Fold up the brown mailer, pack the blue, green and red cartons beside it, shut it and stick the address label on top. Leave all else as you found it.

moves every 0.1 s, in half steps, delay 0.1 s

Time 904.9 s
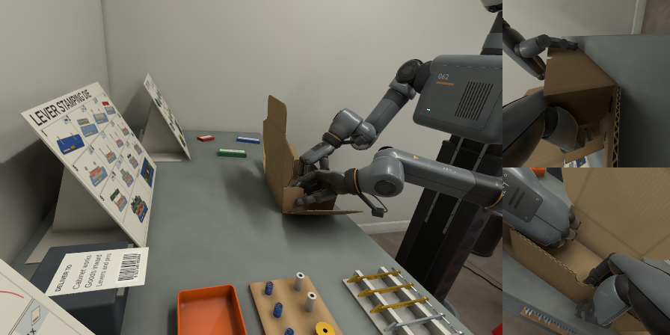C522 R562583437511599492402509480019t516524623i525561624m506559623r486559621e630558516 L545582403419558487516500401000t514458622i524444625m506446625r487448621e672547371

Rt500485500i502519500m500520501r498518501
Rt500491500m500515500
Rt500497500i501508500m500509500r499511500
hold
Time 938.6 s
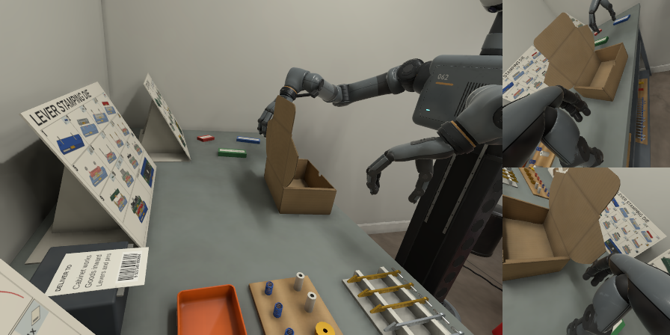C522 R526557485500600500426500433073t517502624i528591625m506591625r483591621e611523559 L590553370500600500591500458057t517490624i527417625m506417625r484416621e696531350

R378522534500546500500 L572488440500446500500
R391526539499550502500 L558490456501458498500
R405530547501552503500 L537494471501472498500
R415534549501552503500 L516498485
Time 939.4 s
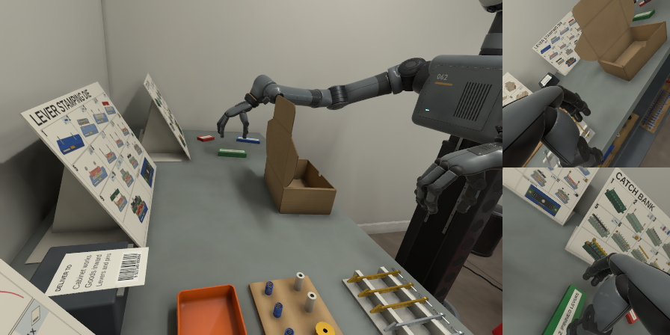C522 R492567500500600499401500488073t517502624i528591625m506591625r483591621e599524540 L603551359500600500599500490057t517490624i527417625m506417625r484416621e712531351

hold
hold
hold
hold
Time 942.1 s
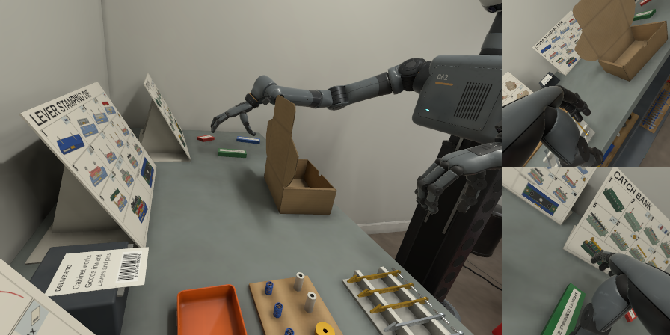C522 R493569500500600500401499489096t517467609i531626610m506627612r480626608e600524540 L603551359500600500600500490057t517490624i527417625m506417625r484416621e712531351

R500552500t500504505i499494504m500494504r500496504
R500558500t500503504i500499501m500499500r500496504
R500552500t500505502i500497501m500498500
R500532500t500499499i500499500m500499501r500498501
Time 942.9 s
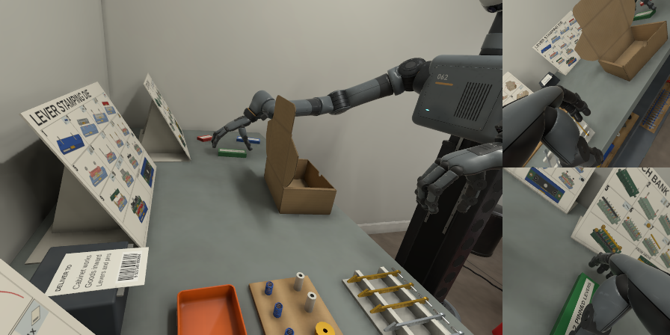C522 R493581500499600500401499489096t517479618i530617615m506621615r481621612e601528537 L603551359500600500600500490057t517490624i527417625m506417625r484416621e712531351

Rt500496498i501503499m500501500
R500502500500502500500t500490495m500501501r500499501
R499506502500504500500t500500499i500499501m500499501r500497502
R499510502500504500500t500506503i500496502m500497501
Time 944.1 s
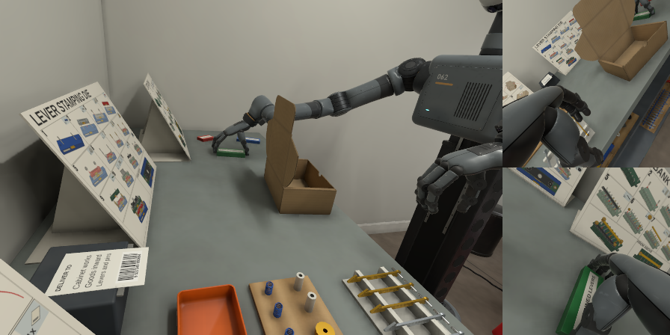C522 R493586501499600500400499494096t517484619i530614618m506616618r481618615e601530535 L603551359500600500600500490057t517490624i527417625m506417625r484416621e712531351

R499516502t500497499i500501500m500502500r500496503
R499514502t500496499i500501500m500500501r500501499
R502512501t500497499
R502500501t500497499
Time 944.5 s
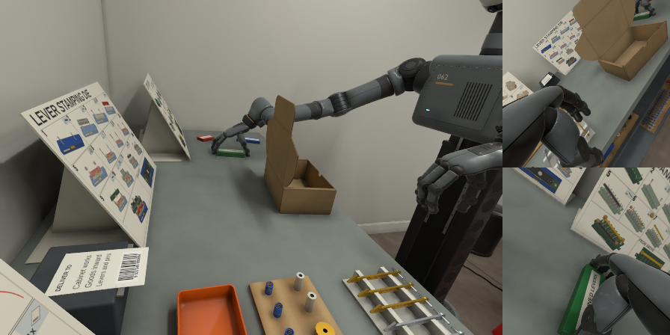C522 R492588501499600500400499494096t517477617i530617617m506619618r481617615e601530534 L603551359500600500600500490057t517490624i527417625m506417625r484416621e712531351

Rt500498499
Rt500498499
Rt500500499
Rt500501500
Rm500499500
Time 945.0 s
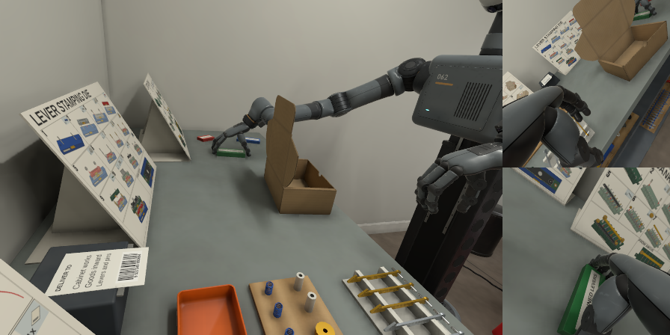C522 R493588501499600500400499494096t517477616i530617617m506619618r481618614e601530534 L603551359500600500600500490057t517490624i527417625m506417625r484416621e712531351

R500500500t500504502i499493504m500494503r500496503
R500498500t500510505i499487507m500489507r501490506
Rt500512506i499495503m500488507r501489506
R502500501t500503502i500497501m500500499r501494503
Rt501503501i500494502m500502497
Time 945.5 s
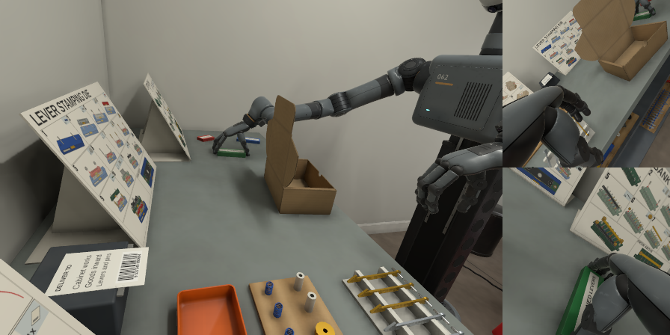C522 R492587501499600500400499494096t516480619i530614620m506613623r482608620e601530535 L603551359500600500600500490057t517490624i527417625m506417625r484416621e712531351

hold
Rt501511503i499487505m500493503r500497501
Ri499488505r501494501
Rt500511503i499488505
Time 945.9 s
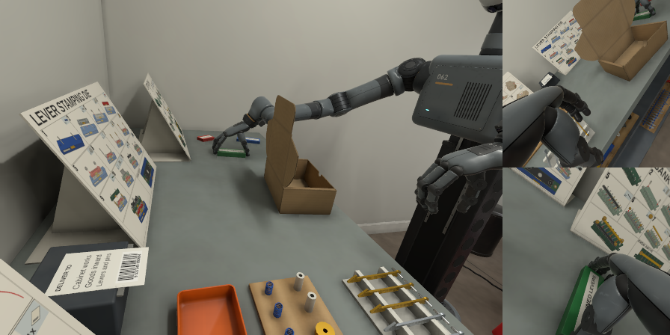C522 R492587501499600500400499494096t517481619i530612621m506612622r482606621e601530535 L603551359500600500600500490057t517490624i527417625m506417625r484416621e712531351

Rt500511504i499487505
Rt500512504i499486505
Rt500513504i499485506m500495501
hold
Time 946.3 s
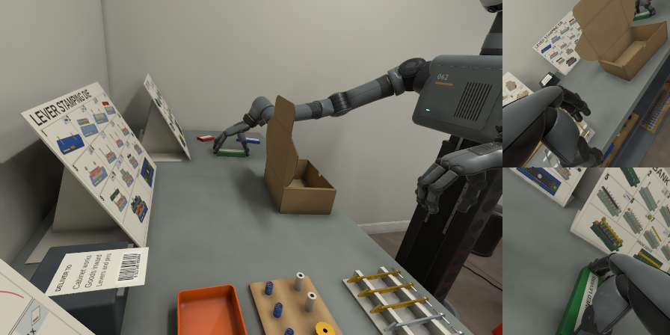C522 R492587501499600500400498494096t517482619i530613621m506611623r482602621e601530535 L603551359500600500600500490057t517490624i527417625m506417625r484416621e712531351

Rt500515504i499484506m500494501
R502500501
R502484501501502496500
R500456500t501516504i499483506
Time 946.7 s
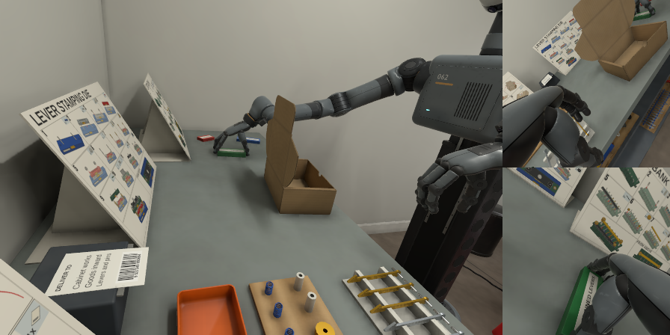C522 R493586501499600500400499495096t516482620i530613621m506611623r482602621e601530535 L603551359500600500600500490057t517490624i527417625m506417625r484416621e712531351

R498420499
R508404495501496498500i499487504m500491502
R524402481501488498500t500514503i500494502r500499500
R547416467500476500500t500493499i501505498m500496501r500501500
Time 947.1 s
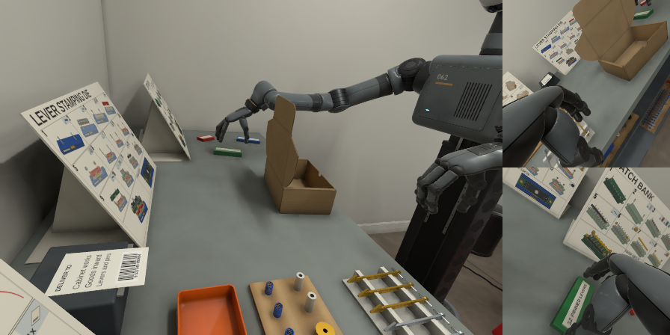C522 R495567499500600500400500491086t517498623i528596626m506604624r482602621e601526540 L603551359500600500600500490057t517490624i527417625m506417625r484416621e712531351

R572438451500466500500t499492499i501507498m500500501r500502500
R559468463501474498500
R525490484t500498500m500501500
R503500497499498497500i500501500r500501500
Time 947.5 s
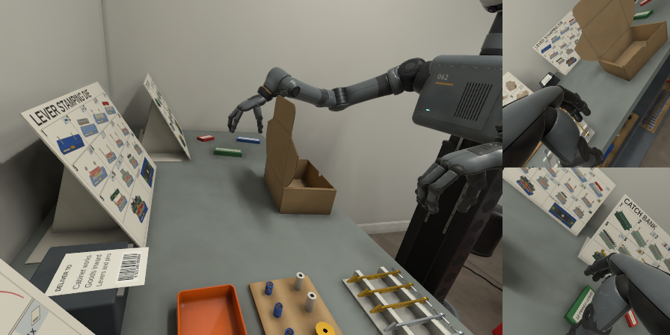C522 R506559492500600501403500475096t517490623i529603624m506604625r482603621e604526547 L603551359500600500600500490057t517490624i527417625m506417625r484416621e712531351

hold
hold
hold
R508500507500486500500t500502501i500497501m500497500r500497500
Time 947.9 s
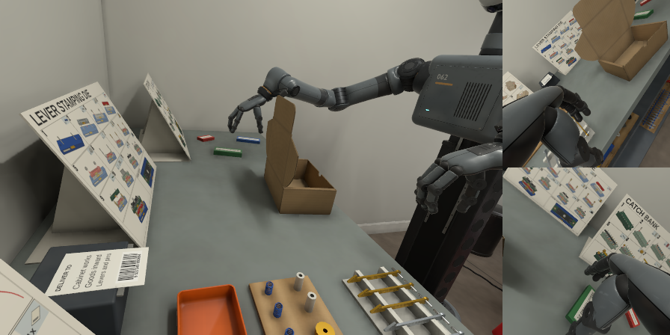C522 R505559492501600500403501475096t517490623i529604624m506604625r482604621e604526547 L603551359500600500600500490057t517490624i527417625m506417625r484416621e712531351

R513502516500472500500t500508501i499491500m500491500r501492500
R520506525500458500500t500512501i499488500m500488500r501489500
R525506529500448500500i499490499m500488500r501489500
R528506534500442500500t500497499i500497500m500495500r500496500
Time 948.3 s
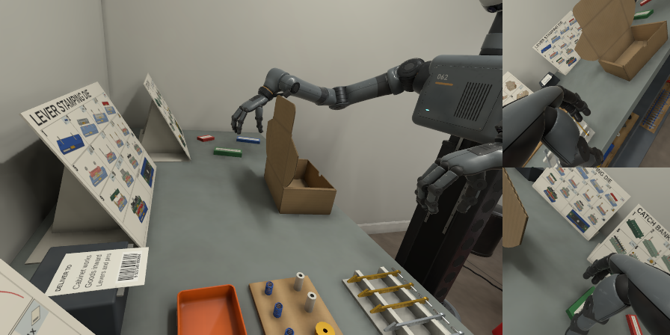C522 R509560497500600500414501448075t517500625i528591625m506593625r483593621e607524553 L603551359500600500600500490057t517490624i527417625m506417625r484416621e712531351

R528506534500442500500t500483495i500497500m500496500r500496500
R528506534500442500500t500487497r500497500
R526506533500442500500t500499500
R528506534500442500500t500509502
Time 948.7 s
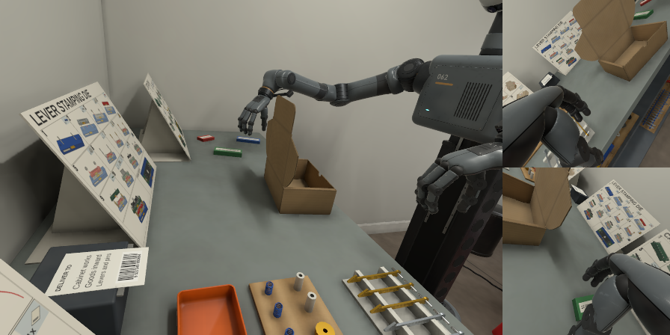C522 R515561504500600501444500417084t517488622i527588625m506589625r484589621e609521558 L603551359500600500600500490057t517490624i527417625m506417625r484416621e712531351

R527506536498442499500
R527506536501442498500t500508500
R524506533501444498500t500505500
R520506527501452498500t500505500
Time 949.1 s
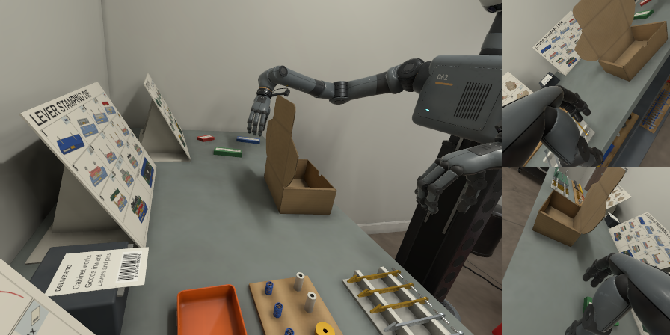C522 R521562511499600500484500401073t517499624i527588625m506589625r484589621e607519558 L603551359500600500600500490057t517490624i527417625m506417625r484416621e712531351

R516504519501464498500t500505500
R511502511501480498500i500498500m500499500
Rt500502500i500500501m500499500
Rt500502500i500501500m500500499
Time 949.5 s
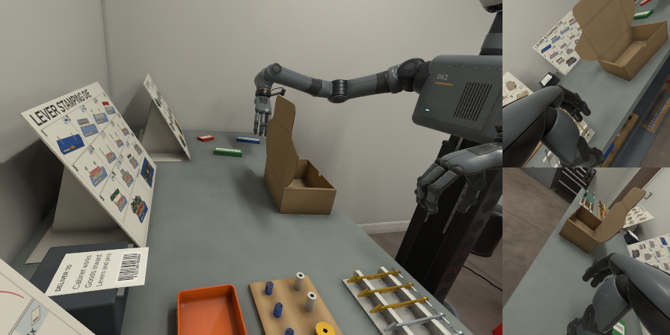C522 R523563514500600500501500400068t517504624i527588625m506588624r484589621e605518556 L603551359500600500600500490057t517490624i527417625m506417625r484416621e712531351

R500500500500500500500i500501500m500501500
Rm500501500
B501500500
B509500500
B523500500
B539500501
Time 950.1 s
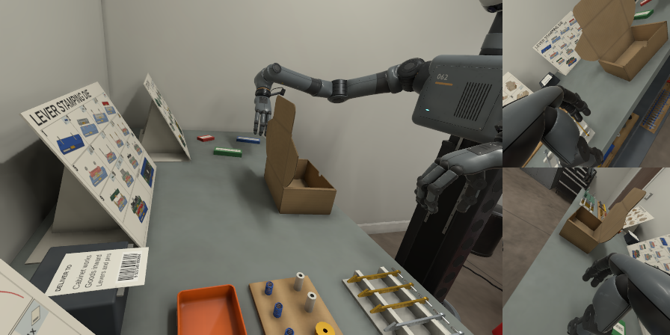C522 R522562514499600500501500400067t517505624i527588625m506589624r484589621e602518555 L601550359499600500600501490057t517490624i527417625m506417625r484416621e707531350

B550500502
B554500502
B552500502
B545500501
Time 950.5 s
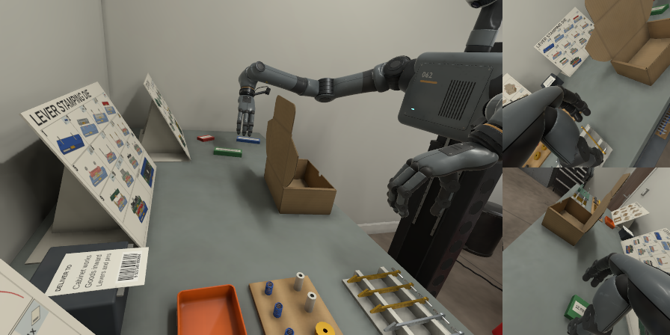C522 R500564506500600500501500400067t517505624i527588625m506589624r484589621e581518547 L579551352500600500600500490057t517490624i527417625m506417625r484416621e686531342

B531500501
B515500500
hold
R507494503
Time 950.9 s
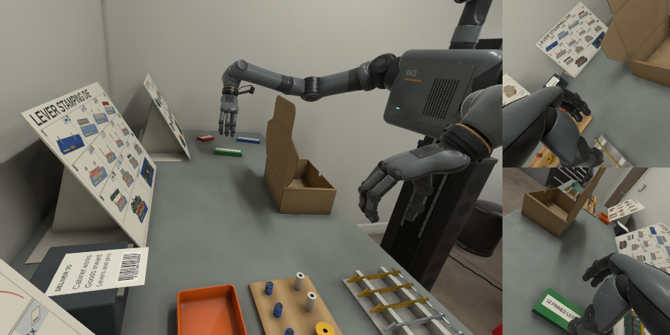C522 R489564502500600500501500400067t517505624i527588625m506589624r484589621e572518544 L569551347500600500600500491057t517490624i527417625m506417625r484416621e679531340

hold
hold
hold
hold
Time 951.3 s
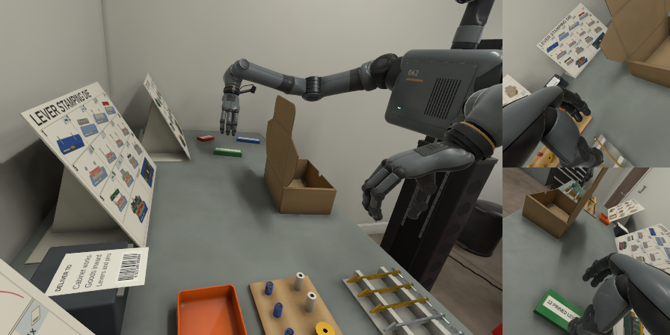C522 R490563503500600500501500400067t517505624i527588625m506589624r484589621e573518544 L570551348500600500600500490057t517490624i527417625m506417625r484416621e679531340

hold
hold
hold
R498524499
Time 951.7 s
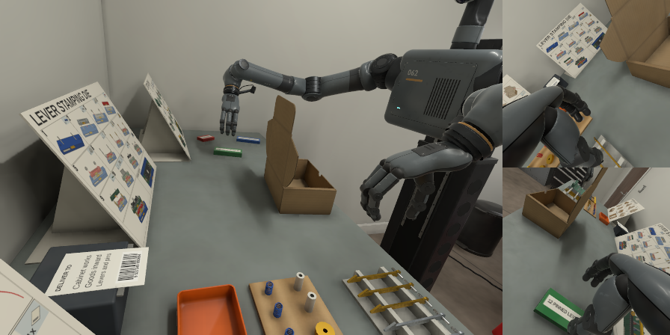C522 R490563503500600500501500400067t517505624i527588625m506589624r484589621e573518545 L570551348500600500600500490057t517490624i527417625m506417625r484416621e679531340

R498550499
R498570499
R498574499
R501560498
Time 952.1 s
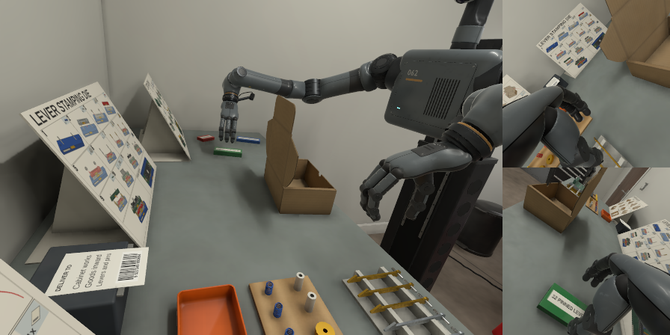C522 R490574503500600500501500400067t517505624i527588625m506589624r484589621e573522541 L570551348500600500600500490057t517490624i527417625m506417625r484416621e679531340

R502538501
R500516500
R500504500
hold
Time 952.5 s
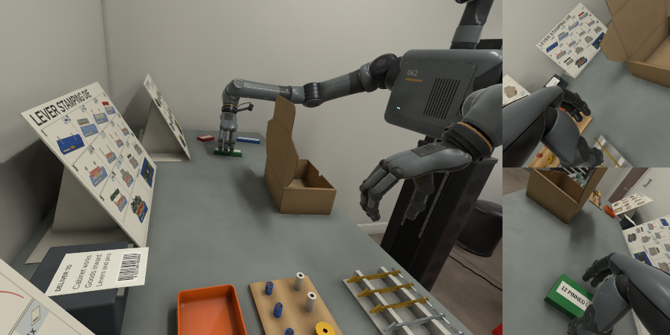C522 R490581503500600500501500400067t517505624i527588625m506589624r484589621e573524540 L570551348500600500600500490057t517490624i527417625m506417625r484416621e679531340

hold
R500502500t500505500i500496500m500495500r500495500
R499506497
R497510497i500496500
R495510496500502500500t500503500i500499500m500499500
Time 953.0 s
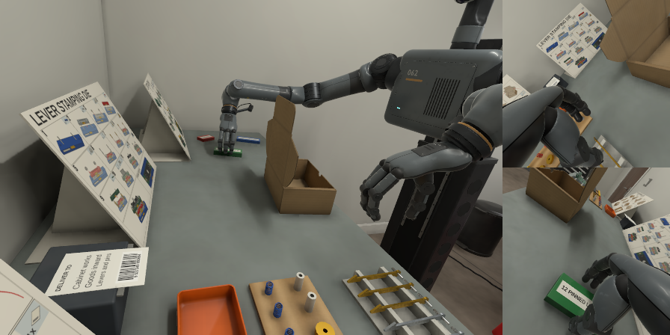C522 R490583502500600500501500400059t517509624i527585625m506584624r484584621e572524539 L570551348500600500600500490057t517490624i527417625m506417625r484416621e679531340

R497510497t499500500
R499510497t500502500i500499500m500499500
R500510500t499500500
R500510500
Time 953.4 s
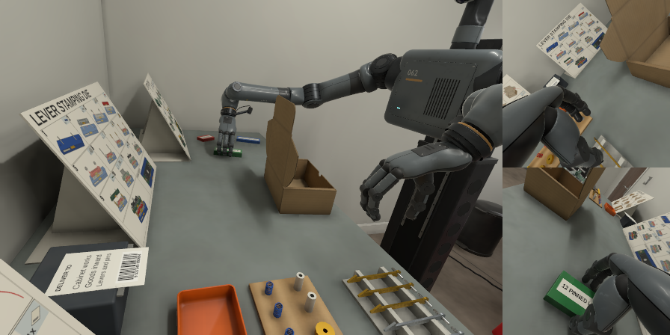C522 R489585502500600500500500400057t517510624i527584625m506584625r484584621e572525538 L570551348500600500600500490057t517490624i527417625m506417625r484416621e679531340

R500512500
R500512500
R500500500
Rt501500500
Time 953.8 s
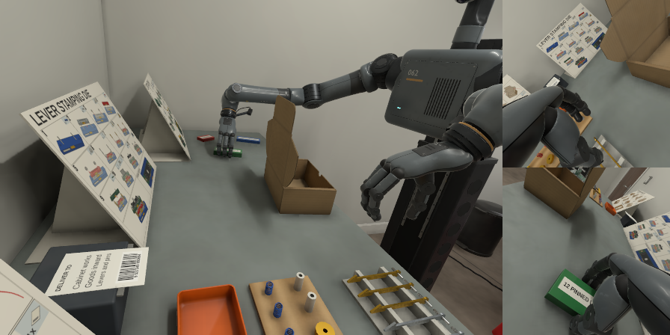C522 R489586502500600500500500400057t516510624i527583625m506584625r484584621e572525537 L570551348500600500600500490057t517490624i527417625m506417625r484416621e679531340

Rt501500500
hold
hold
hold
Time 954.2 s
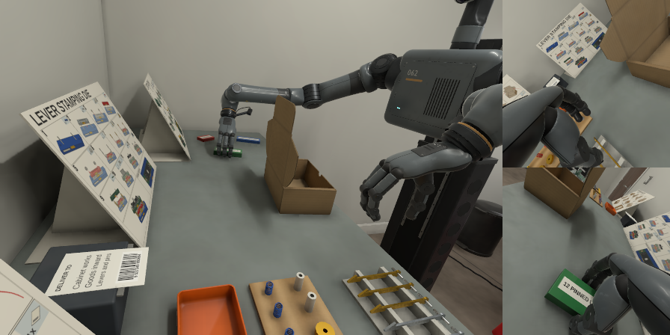C522 R489586502500600500500500400057t517510624i527583625m506584625r484584621e572525537 L570551348500600500600500490057t517490624i527417625m506417625r484416621e679531340

Rt500503500i500498500m500497500r500497500
Rt500509500i499492500m500492500r501492500
Rt500512500i499489500m500489500r501489500
Rt500504500i500498500m500499500r500495500
Rt500509499i500498499m500500499
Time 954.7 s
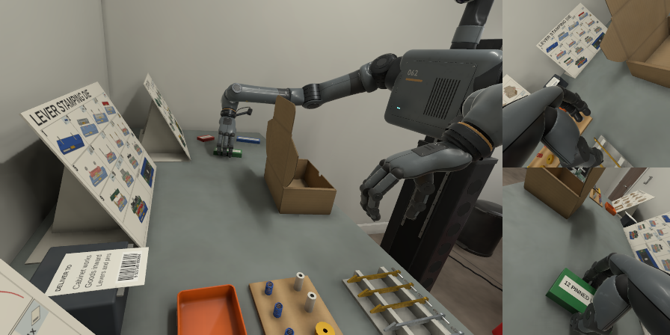C522 R489586502500600500500500400046t517514624i526577625m506577625r485577621e572525537 L570551348500600500600500490057t517490624i527417625m506417625r484416621e679531340

Rt501516498i500496499m500499499r500498499
Ri500494499m500497499
Rt500517497i499492499m500494499
Ri499491499
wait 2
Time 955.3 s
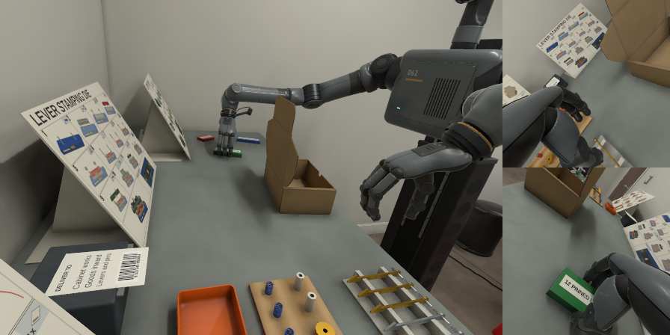C522 R489586502500600500500500400045t517516623i526577625m506578624r485577621e572525538 L570551348500600500600500490057t517490624i527417625m506417625r484416621e679531340

hold
R500484500
R502462501
R501428503500500500500
R506404500
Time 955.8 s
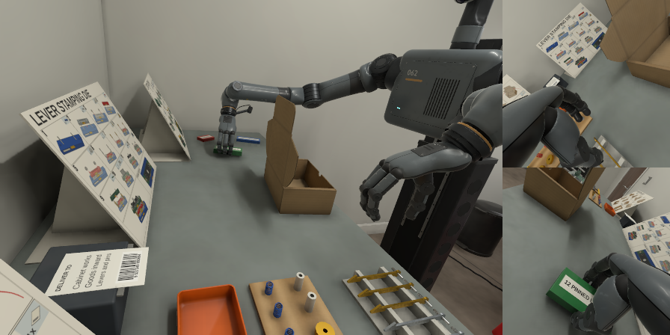C522 R489581502500600500500500400045t517516623i526577625m506578624r485577621e572523540 L570551348500600500600500490057t517490624i527417625m506417625r484416621e679531340

R532408489500504500500
R565432476500510500500
R596460466501514498500
R616474461499516497500
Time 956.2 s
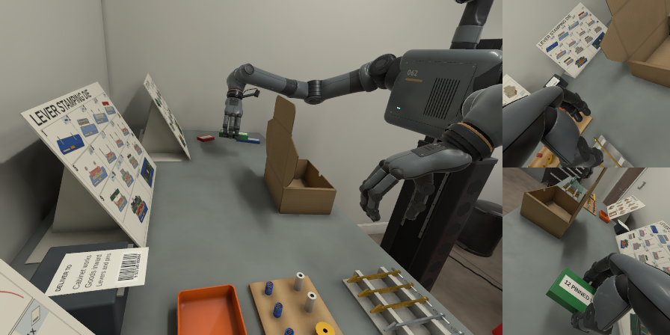C522 R499563498499600501495501400045t517516623i526577625m506578624r485578621e582522553 L570551348500600500600500490057t517490624i527417625m506417625r484416621e679531340

R624482455498516499500e584492571
R623484453498516499500
R622484450499518497500
R611484444499522497500
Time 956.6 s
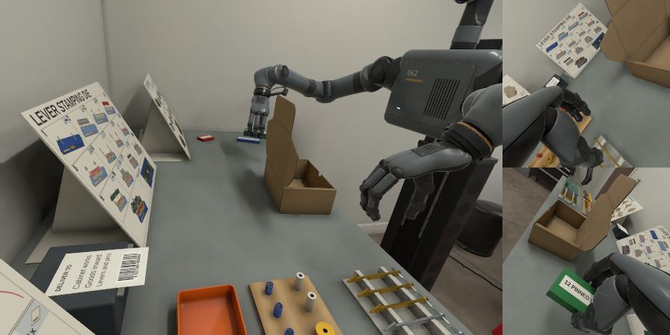C522 R525559489500600500482500402045t517516623i526577625m506578624r485578621e599519566 L570551348500600500600500490057t517490624i527417625m506417625r484416621e679531340

R582484420500528500500
R553484394500536500500e480518484
R535488376499544497500e451540455
R523494372499550497500e435558430
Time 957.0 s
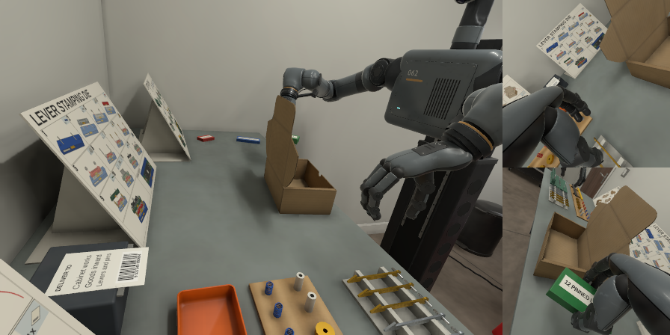C522 R541556471500600501460501409045t517516623i526577625m506578624r485578621e597523564 L570551348500600500600500490057t517490624i527417625m506417625r484416621e679531340

R517496378498556499500e432568410
R516496386497558501500
R514498402497558501500
R512500419499558502500
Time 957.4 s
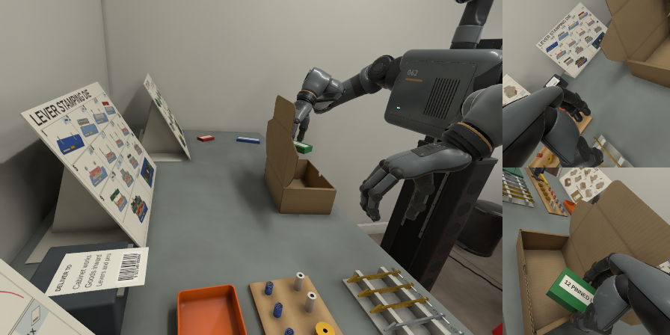C522 R545555445501600500427501432045t517516623i526577625m506578624r485578621e584536543 L570551348500600500600500490057t517490624i527417625m506417625r484416621e679531340

R508506439500558500500
R508514456500558500500
R508526469500554500500
R507536475500546500500
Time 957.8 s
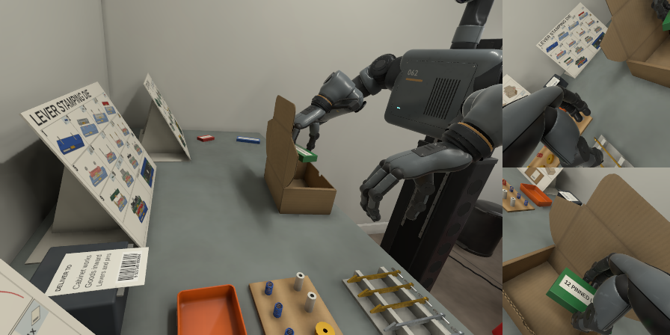C522 R547557433501600500405501470045t517516623i526577625m506578624r485578621e580543523 L570551348500600500600500490057t517490624i527417625m506417625r484416621e679531340

R504536472500528500500
R500530468
R498516478
R501506492500500500500
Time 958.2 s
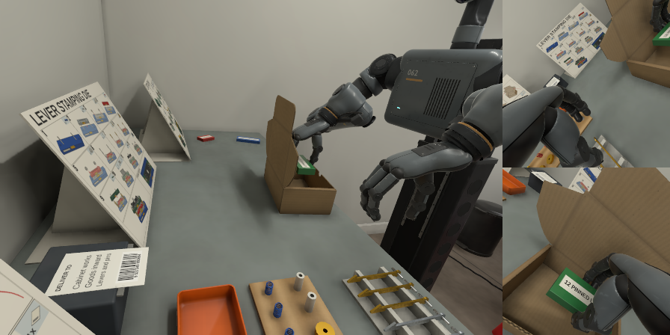C522 R547564427501600500401501487045t517516623i526577625m506578624r485578621e580546516 L570551348500600500600500490057t517490624i527417625m506417625r484416621e679531340

hold
hold
R499518502
R499540502t502517497r500498500
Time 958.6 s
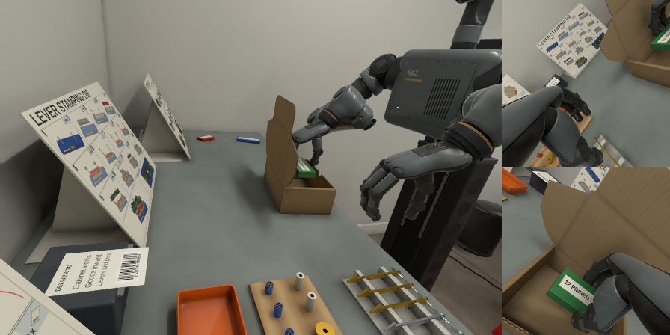C522 R547564427501600500401500487045t517516623i526577625m506578624r485578621e581546516 L570551348500600500600500490057t517490624i527417625m506417625r484416621e679531340

R499564502
R500576500e513508516
R500572500
R502560501
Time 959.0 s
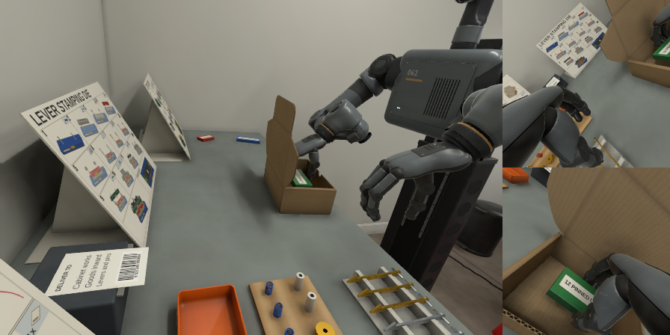C522 R547578427501600500401501487045t517516623i526577625m506578624r485578621e584548519 L570551348500600500600500490057t517490624i527417625m506417625r484416621e679531340

R502538501
R500520500
R500510500
hold
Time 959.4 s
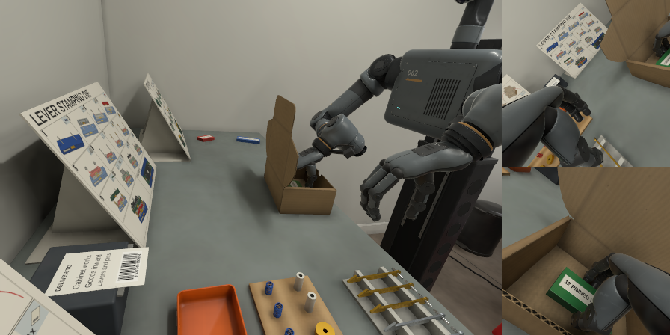C522 R547585427500600500401500487045t517516623i526577625m506578624r485578621e585549520 L570551348500600500600500490057t517490624i527417625m506417625r484416621e679531340

R500510500502500501500
hold
hold
R498500499500500500500
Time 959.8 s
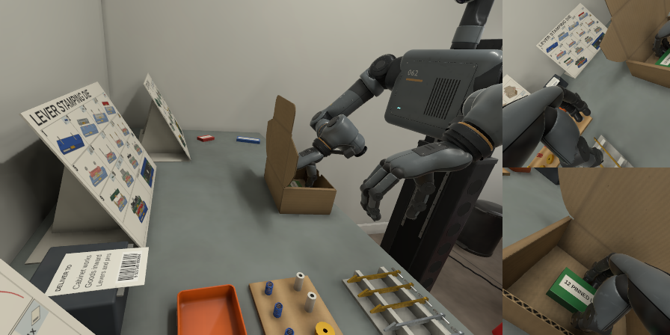C522 R547585427500600500401500487045t517516623i526577625m506577624r485578621e585549519 L570551348500600500600500490057t517490624i527417625m506417625r484416621e679531340

hold
hold
hold
hold
R500502500t500511499i500495500m500497500
